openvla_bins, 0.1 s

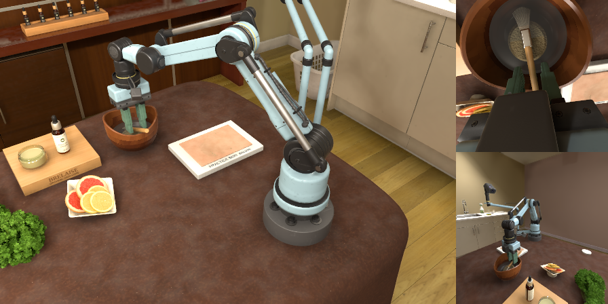R -251 -73 1093, 4 82 57, 81 -36 47, 30. Camera 702, 1 -79 -62

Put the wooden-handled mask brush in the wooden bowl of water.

128 128 128 128 128 128 80
